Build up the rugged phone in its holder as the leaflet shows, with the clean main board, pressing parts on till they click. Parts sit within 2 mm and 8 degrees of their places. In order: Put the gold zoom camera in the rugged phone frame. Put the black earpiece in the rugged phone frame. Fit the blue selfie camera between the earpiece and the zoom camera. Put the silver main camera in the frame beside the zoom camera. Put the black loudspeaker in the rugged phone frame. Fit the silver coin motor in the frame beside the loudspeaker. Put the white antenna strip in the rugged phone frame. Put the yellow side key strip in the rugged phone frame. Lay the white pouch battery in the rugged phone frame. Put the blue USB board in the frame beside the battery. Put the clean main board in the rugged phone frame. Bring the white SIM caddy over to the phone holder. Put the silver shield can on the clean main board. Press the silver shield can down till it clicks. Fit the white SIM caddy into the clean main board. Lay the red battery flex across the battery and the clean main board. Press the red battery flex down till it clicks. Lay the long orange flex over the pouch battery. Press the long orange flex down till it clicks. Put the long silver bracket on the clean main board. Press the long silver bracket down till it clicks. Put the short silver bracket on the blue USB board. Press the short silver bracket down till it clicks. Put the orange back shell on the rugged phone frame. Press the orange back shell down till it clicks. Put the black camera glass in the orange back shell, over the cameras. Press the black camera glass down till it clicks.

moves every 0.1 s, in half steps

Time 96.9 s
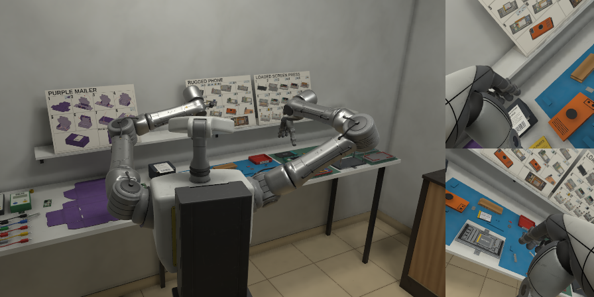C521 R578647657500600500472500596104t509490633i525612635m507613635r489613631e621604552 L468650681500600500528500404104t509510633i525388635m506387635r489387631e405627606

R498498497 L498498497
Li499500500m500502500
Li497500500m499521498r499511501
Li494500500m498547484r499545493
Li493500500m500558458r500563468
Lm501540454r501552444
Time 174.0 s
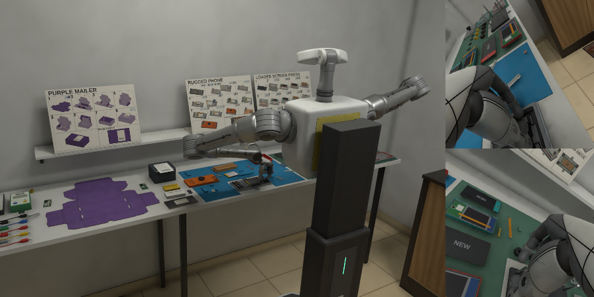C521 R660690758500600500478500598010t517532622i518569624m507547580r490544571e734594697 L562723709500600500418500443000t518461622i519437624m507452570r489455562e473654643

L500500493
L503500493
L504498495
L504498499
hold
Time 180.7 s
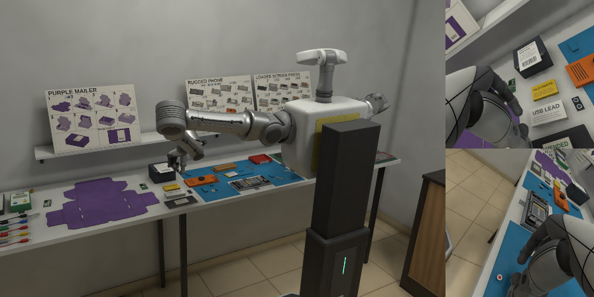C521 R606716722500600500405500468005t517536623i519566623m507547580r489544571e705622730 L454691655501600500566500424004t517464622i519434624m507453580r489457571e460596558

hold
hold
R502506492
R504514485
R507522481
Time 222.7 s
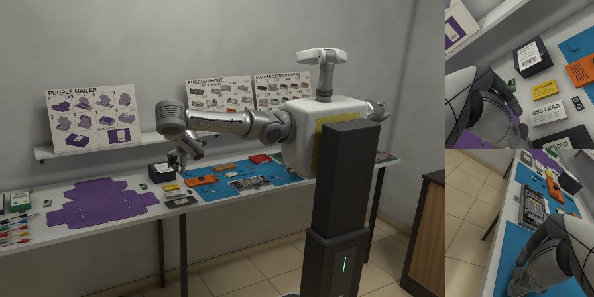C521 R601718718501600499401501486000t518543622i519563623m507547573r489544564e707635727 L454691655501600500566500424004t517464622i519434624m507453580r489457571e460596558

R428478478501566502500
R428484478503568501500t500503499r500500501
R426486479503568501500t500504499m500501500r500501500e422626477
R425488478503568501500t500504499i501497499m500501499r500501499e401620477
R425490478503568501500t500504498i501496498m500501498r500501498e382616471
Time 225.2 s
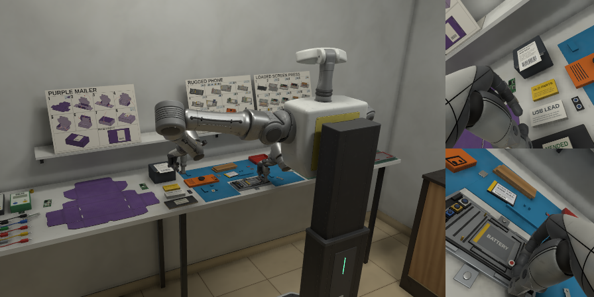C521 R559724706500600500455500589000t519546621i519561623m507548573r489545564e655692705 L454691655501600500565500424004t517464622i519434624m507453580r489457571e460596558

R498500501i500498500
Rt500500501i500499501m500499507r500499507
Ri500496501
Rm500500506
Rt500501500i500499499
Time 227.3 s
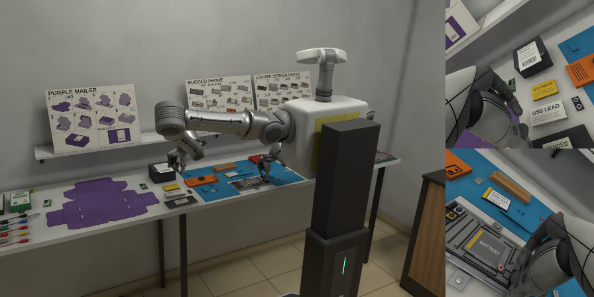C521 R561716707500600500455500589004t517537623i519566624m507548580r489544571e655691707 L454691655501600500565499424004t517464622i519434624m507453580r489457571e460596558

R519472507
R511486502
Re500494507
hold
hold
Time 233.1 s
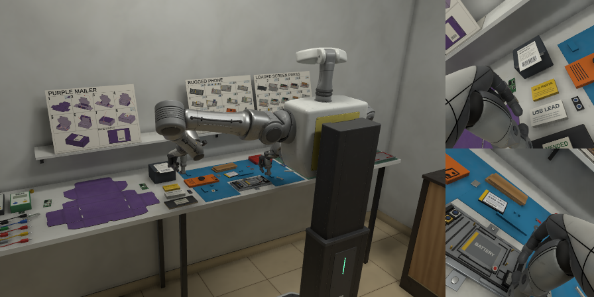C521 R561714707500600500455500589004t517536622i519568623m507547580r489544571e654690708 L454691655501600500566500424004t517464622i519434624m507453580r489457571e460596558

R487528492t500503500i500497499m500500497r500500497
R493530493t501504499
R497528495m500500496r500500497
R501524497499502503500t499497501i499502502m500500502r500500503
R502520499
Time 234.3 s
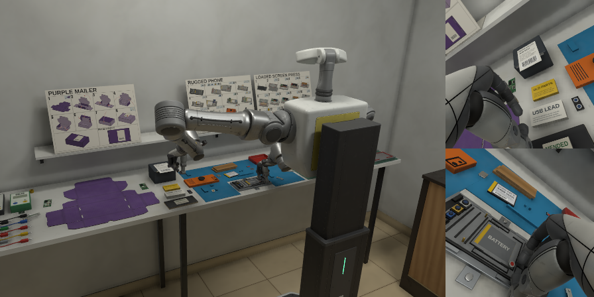C521 R559724706500600500455500589006t517536622i518568624m507547580r489544572e655692705 L454691655501600500565500424004t517464622i519434624m507453580r489457571e460596558

Rt501505500i501497500
Ri501497500
Rt501505500i500497500
Rt501505500i500497500
Rt501505500i500497500
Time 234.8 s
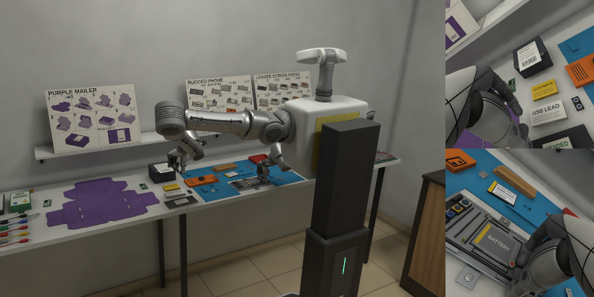C521 R559724706500600500455500589000t518543622i519564624m507547580r489544572e655692705 L454691655501600500565500424004t517464622i519434624m507453580r489457571e460596558

Rt500504500i500497500
Ri500497500
Ri500496500
hold
Ri500498500
Rt501504499i501498498m500500499r500500499
Rt501506498i501496497m500500496r500500497
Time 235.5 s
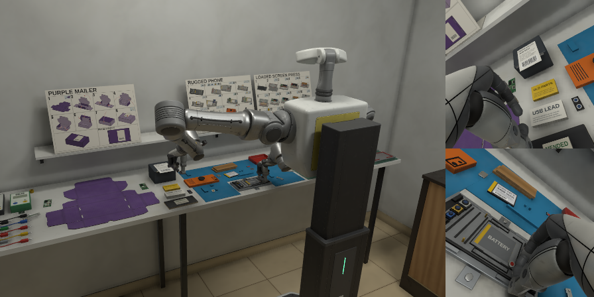C521 R559724706500600500455500589000t519546623i519560625m507547580r489544572e655692705 L454691655501600500565500424004t517464622i519434624m507453580r489457571e460596558

hold
Rt500502499i500498499m500500497r500500497
Ri500499499m500500497r500500497
Rm500500497r500500497
Rr500501498
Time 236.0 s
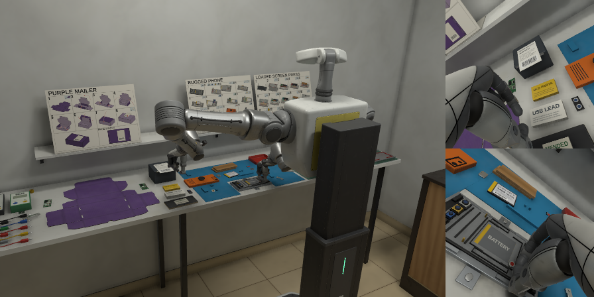C521 R559724706500600500455500589000t519547622i519560624m507548575r489544567e655692705 L454691655501600500565500424004t517464622i519434624m507453580r489457571e460596558

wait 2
Rt500501499i500499499m500500501
Rt499496500i500502500m500500502r500499503
Rt498491500i499506500m500501504r500499505
Rt498490501i499506501r500499505
Rt499493500m500500502
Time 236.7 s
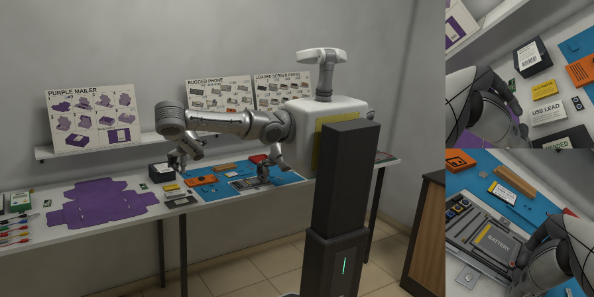C521 R559724706500600500455500589001t518539622i519565624m507548577r489544570e655692705 L454691655501600500565500424004t517464622i519434624m507453580r489457571e460596558

Ri500502500m499500502
R503492498t500499500
R504482499m500500502
R506468501m500499501
R512456504m500499501
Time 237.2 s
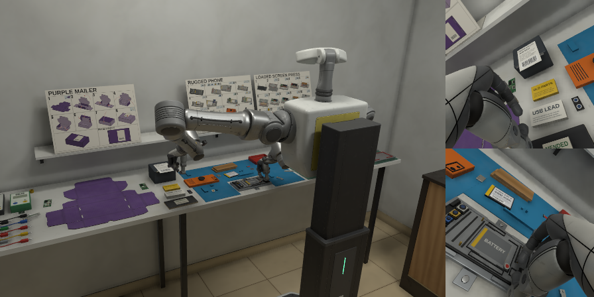C521 R560719706499600500455500589005t517536622i519567624m507547580r489543571e654692705 L454691655501600500565499424004t517464622i519434624m507453580r489457571e460596558

R516454506
R520460508
R516474506
R509488503
hold
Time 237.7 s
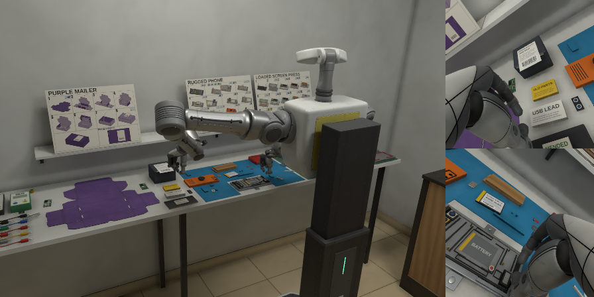C521 R563712708499600500455500589005t517536622i519567624m507547580r489543571e655690707 L455691655501600500565500424004t517464622i519434624m507453580r489457571e460596558

hold
R492498498502490499500t500499500i500501500e493490514
R482496495502482499500
R478498496500480500500
R479502494500482500500
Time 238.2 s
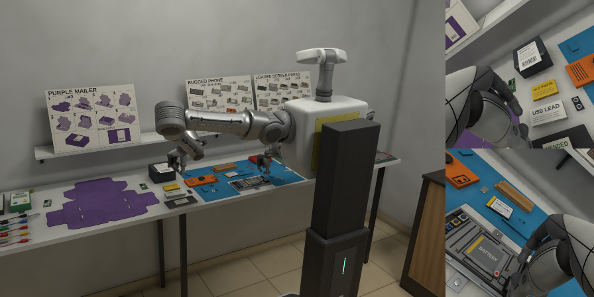C521 R558712707500600500445500584006t517536622i519568624m507547580r489543571e654688710 L454691655501600500565499424004t517464622i519434624m507453580r489457571e460596558

hold
R498498497498496501500
hold
hold
R498510497
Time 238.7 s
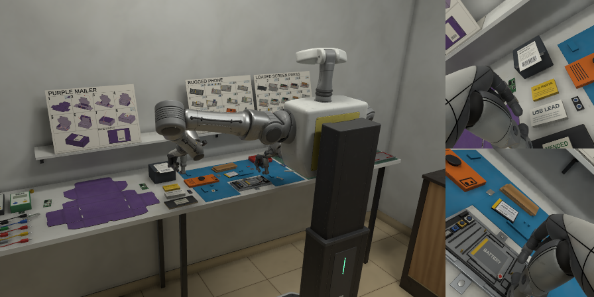C521 R557712707500600500442500582006t517536622i519568624m507547580r489543571e653688711 L454691655501600500565500424004t517464622i519434624m507453580r489457571e460596558

R494522494
R493532493501500502500
R496536493e503506493
R499534496e504504495
R502528499e504502495
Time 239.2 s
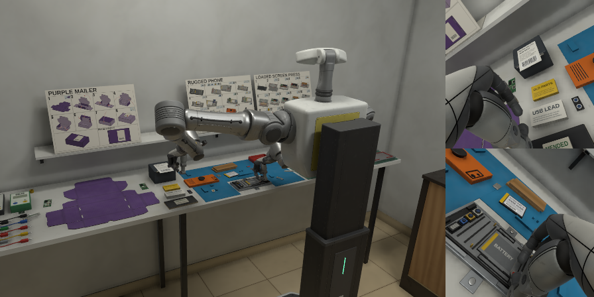C521 R555721705500600500442500582006t517536622i519568624m507547580r489543571e654689709 L454691655501600500566499424004t517464622i519434624m507453580r489457571e460596558

R502520499
R502514499
hold
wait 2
Rt501503500i500499500
Rt501505500i500497500
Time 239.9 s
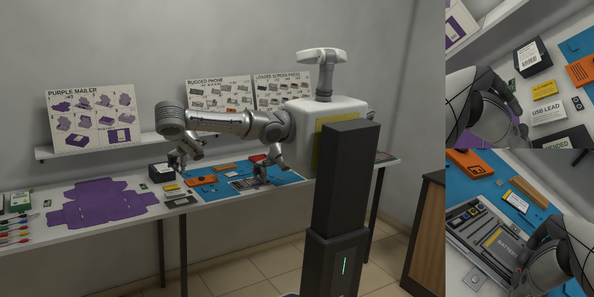C521 R555724705500600500442500582005t517536622i519568624m507547580r489543571e655690708 L454691655501600500566499424004t517464622i519434624m507453580r489457571e460596558

hold
Rt501505500i500497500
Rt501505500i500497500
Rt501505500i500497500
Ri500497500
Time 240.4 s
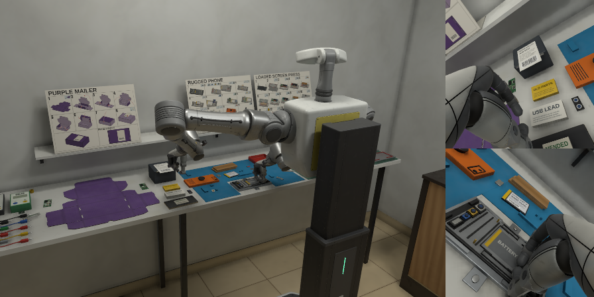C521 R555724705500600500442500582000t518543622i519564624m507547580r489543571e655690708 L454691655501600500565500424004t517464622i519434624m507453580r489457571e460596558

Rt500502500i500497500
Rt500502499i500499499
Rt501505498i501496497m500500497r500500498
Rr500500497
Ri501495498m500500496r500500497
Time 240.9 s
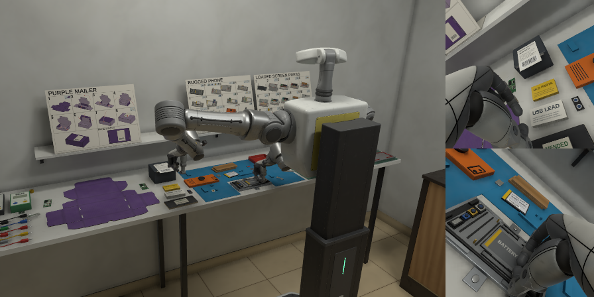C521 R555724705500600500442500582000t519545623i519564624m507547578r489543569e655690708 L454691655501600500565499424004t517464622i519434624m507453580r489457571e460596558

Rm500500497r500500497
Rm500500497r500500497
R503494501i501494498m500500497r500500497
R504492499500502500500
R507490500500506500500m500500497r500501497
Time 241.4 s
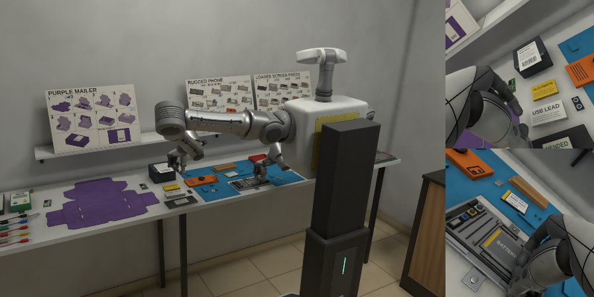C521 R556723706500600500443500582000t519545623i519564624m507547573r489543565e654690708 L454691655501600500565499424004t517464622i519434624m507453580r489457571e460596558

R510490501500512500500
R517492501500516500500
R519496499500516500500m500501498r500502499
R517500501500512500500
R513500501500508500500
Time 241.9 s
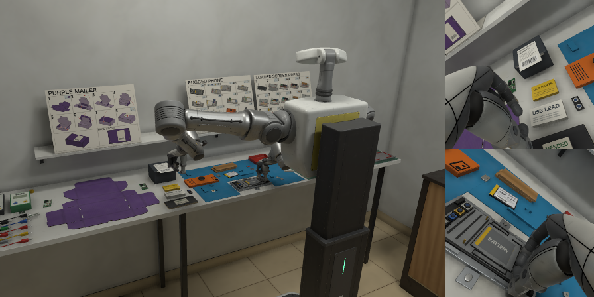C521 R559722706500600500453500588000t519545623i519564624m507548569r489546562e655692705 L454691655501600500565500424004t517464622i519434624m507453580r489457571e460596558

hold
hold
R502500499502500499500
hold
hold
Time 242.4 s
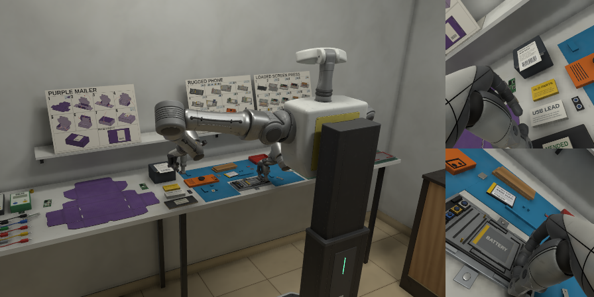C521 R559722706500600500455500589000t519545623i519564624m507548569r489546562e655693704 L454691655501600500565499424004t517464622i519434624m507453580r489457571e460596558

R504502499
R504504499
R504506499
hold
R501502502
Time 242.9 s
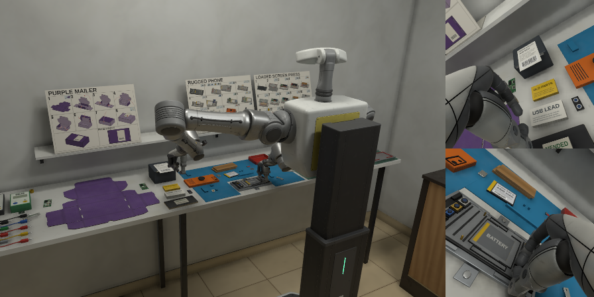C521 R560724706500600500455500589000t519545623i519564624m507548569r489546562e655693704 L454691655501600500565500424004t517464622i519434624m507453580r489457571e460596558

hold
R500500500
R501498497
hold
R502498496
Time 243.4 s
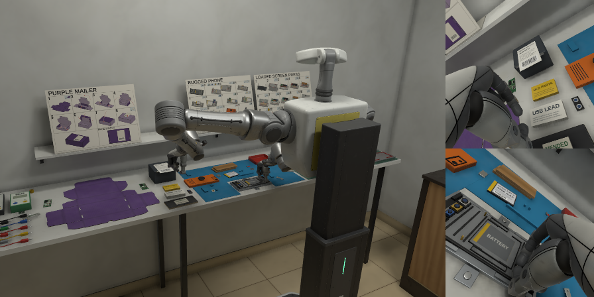C521 R559724706500600500455500589000t519544623i519563624m507548569r489546562e655693704 L454691655501600500565499424004t517464622i519434624m507453580r489457571e460596558

R505500497
hold
R504498499
R506498501
R504498502
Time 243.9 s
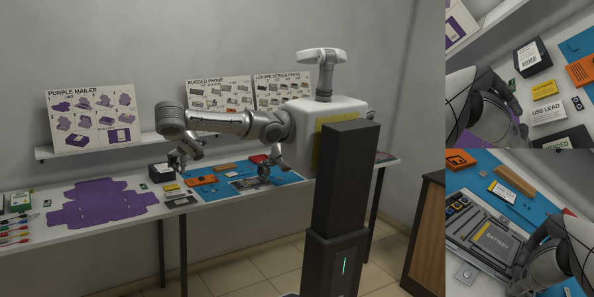C521 R560724706500600500455500589000t519544623i519563624m507548569r489546562e656693704 L454691655501600500565499424004t517464622i519434624m507453580r489457571e460596558

hold
R500498500
R500498500
hold
R502500499
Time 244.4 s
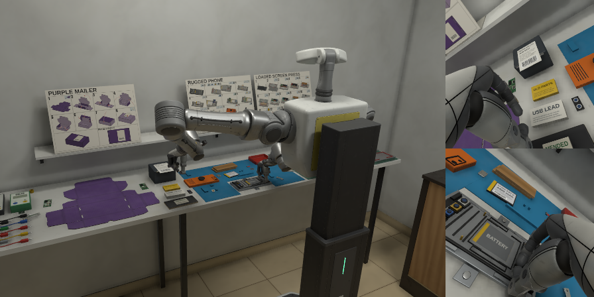C521 R560724706500600500455500589000t519544623i519563624m507548569r489546562e655693704 L454691655501600500565499424004t517464622i519434624m507453580r489457571e460596558

R503502498
R503502498
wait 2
Rt501503499i500498499
Rt500501500i500499500
Rt500499500i500501500
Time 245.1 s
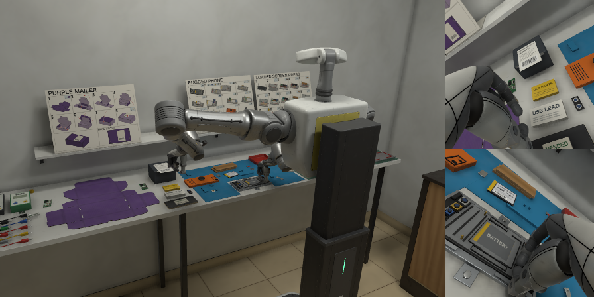C521 R560724706500600501455499589000t519544623i519563624m507548569r489546562e656693704 L454691655501600500565500424004t517464622i519434624m507453580r489457571e460596558

hold
Rt500498500i500502500
Rt500498500
Rt499495500i499506501
Ri499507501
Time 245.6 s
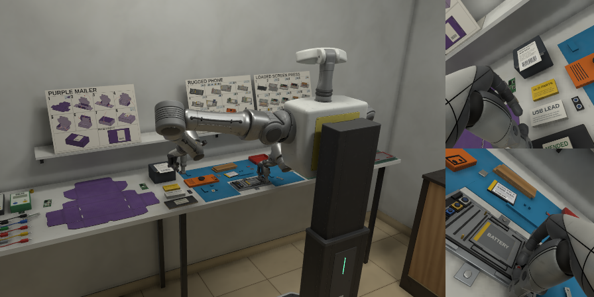C521 R560724706500600501455500589000t518541623i519565623m507548569r489546562e656693704 L454691655501600500565500424004t517464622i519434624m507453580r489457571e460596558

Ri499507501
Ri500507501
R501494502
R503482501e495492511
R507468503e496490515
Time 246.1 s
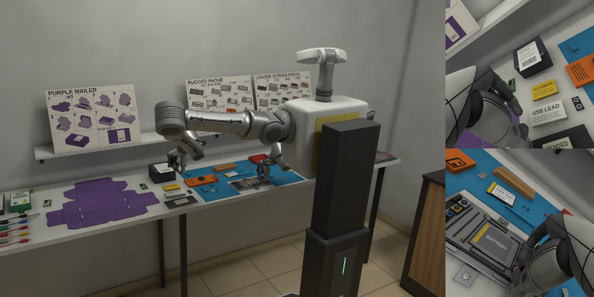C521 R560723706500600501455499589005t518538623i519572624m507548569r489546562e655692704 L454691655501600500565500424004t517464622i519434624m507453580r489457571e460597558

R512454504t500499500i499499501m500499503r500499502e497490517
R516452506t499498500i499495500m500499506r500498505
R520460508i500494499m500499508r500498507
R516476506t500499499i500495499m500500507
R509488503m500500502r500499504
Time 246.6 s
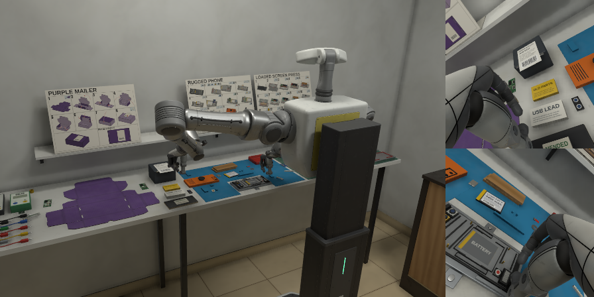C521 R563713708500600500455500589004t517537622i518567624m507547578r489544569e656690708 L455691655501600500565500424004t517464622i519434624m507453580r489457571e460596558

Ri500498500m500500502
Rm500500502r500500502
hold
R509496503500502500500
R519494514500506500500
R535492527500514500500
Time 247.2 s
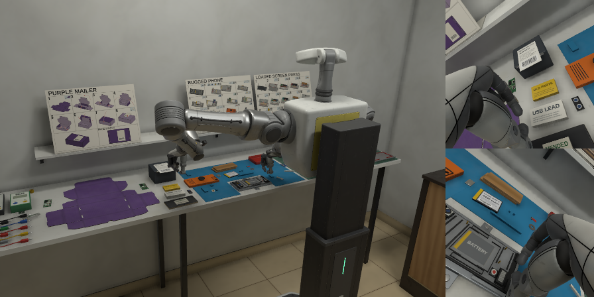C521 R565712709500600500456500590003t517537622i519566624m507547580r489544571e657690708 L454691655501600500565499424004t517464622i519434624m507453580r489457571e460596558

R550492543500520500500e537492504
R564494556500526500500e549490506
R575498565500530500500e559490502
R582500568500532500500e561490498
R584500572500534500500e561488498
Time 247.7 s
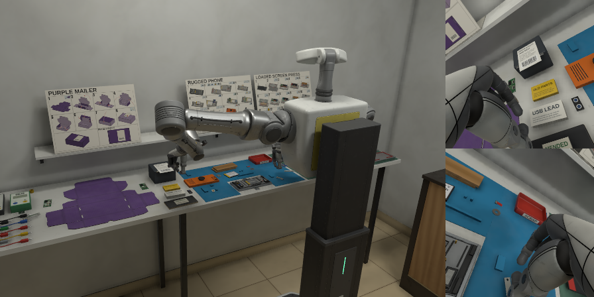C521 R581711724500600500479500598003t517537622i519565624m507547580r489544571e671688708 L454691655501600500565499424004t517464622i519434624m507453580r489457571e460596558

R582502573502534499500e557488496
R582506573502534499500e554486495
R576508567502532499500e549488494
R569510560502528499500e540490495
R554512545502522499500e530492494
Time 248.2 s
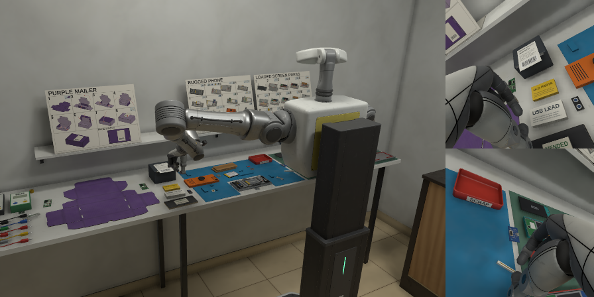C521 R601713743500600500508500600003t517537622i519565624m507547580r489544571e685685706 L454691655501600500566499424004t517464622i519434624m507453580r489457571e460596558

R537514531500514500500
R521512517500508500500
R511506505
R504502499
R502500499
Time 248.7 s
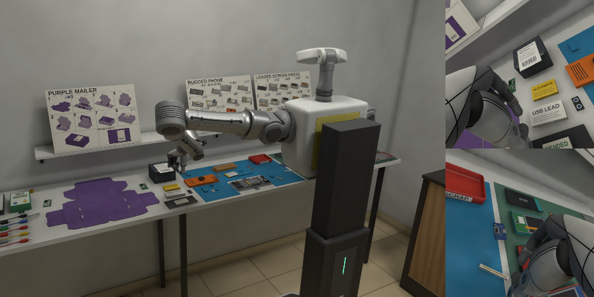C521 R606715747500600499515501599003t517537622i519565624m507547580r489544571e688684705 L454691655501600500565499424004t517464622i519434624m507453580r489457571e460596558

hold
R497502499
R491508501
R485516503
R483524504502500499500
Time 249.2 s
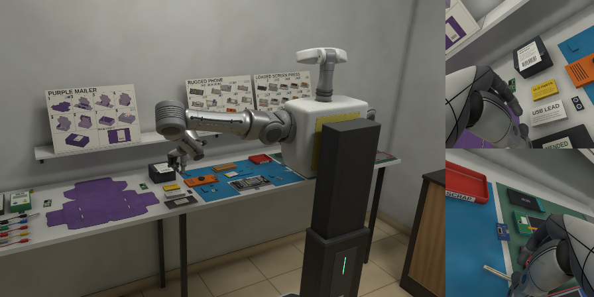C521 R604717748500600500515500599003t517537622i519565624m507547580r489544571e686685705 L454691655501600500566500424004t517464622i519434624m507453580r489457571e460596558

R485528503
R489528502501500502500
R496526501
R499524498
R502520499
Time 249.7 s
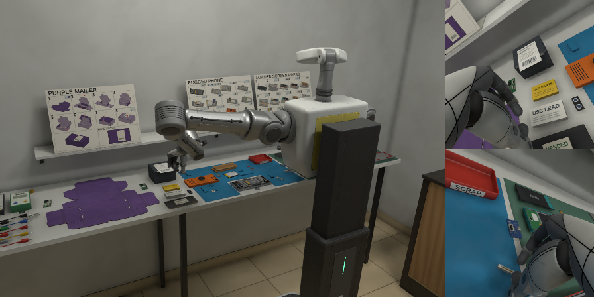C521 R601724748500600500515500599003t517537622i519565624m507547580r489544571e684687704 L454691655501600500565500424004t517464622i519434624m507453580r489457571e460596558

R502514499
hold
hold
R502500499
hold
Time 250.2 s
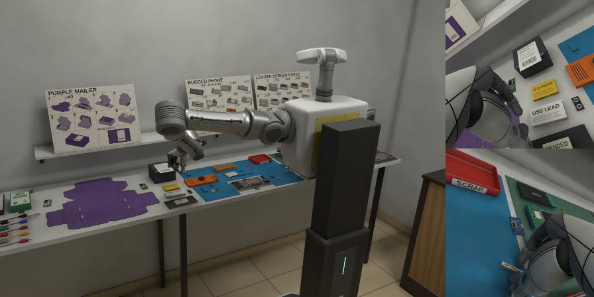C521 R601727748500600500515500599003t517537622i519565624m507547580r489544571e684688703 L454691655501600500565499424004t517464622i519434624m507453580r489457571e460596558

hold
Rt500503500i500496500
Rt501504500i501495500
Ri501495500
Rt501504501i501494500
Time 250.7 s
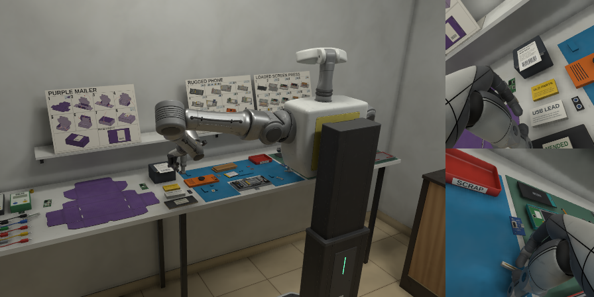C521 R601727748500600500515500599000t518540622i519561624m507547580r489544571e684688703 L454691655501600500565499424004t517464622i519434624m507453580r489457571e460596558

Rt500504501i500495500
Rt501505500i500495499
Rt500502499i500498499
Rt500504497i501496497m500500498r500500498
R504500499t500504498i501495497m500500496r500500497
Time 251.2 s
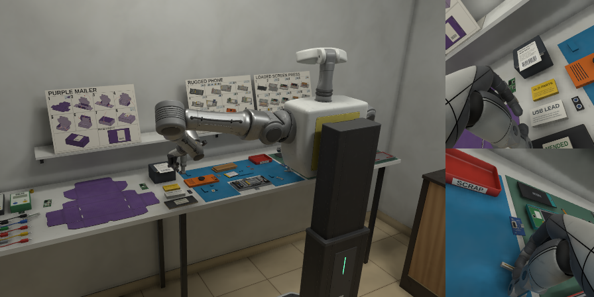C521 R601727748500600500515500599000t518543622i520557624m507547579r489544570e684688703 L454691655501600500565499424004t517464622i519434624m507453580r489457571e460596558

Rt500506498i501494497r500500497
Rm500500497r500500497
R502490499t500506498m500500497r500500497e497494509
R502474499t500505498m500500497r500500497e496490515
R489460488500496500500t500505498m500500497r500500497
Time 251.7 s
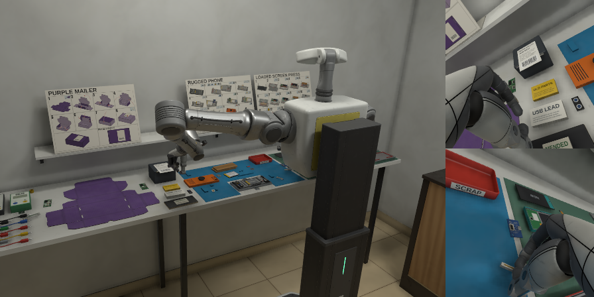C521 R601724748500600500515500599000t518543623i519557624m507547573r489544565e684687704 L454691655501600500565499424004t517464622i519434624m507453580r489457571e460596558

R469456468500492500500t500505498m500500497r500501497
R448460448500486500500
R433466432500482500500t500506498m500501498r500501498e442512510
R425476423500478500500e433512508
R421482421499478498500e427514503
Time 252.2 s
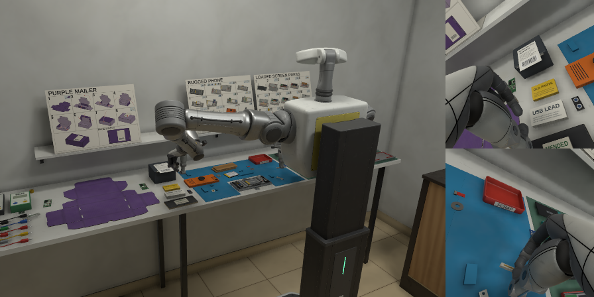C521 R587715734500600501501499600000t518543623i519557624m507548570r489545562e672689706 L454691655501600500566499424004t517464622i519434624m507453580r489457571e460596558

R421486421499478498500e422516499
R421488421498476501500e422514494
R421492421498476501500e422512492
R421494421498478501500e421508490
R427494426498480501500
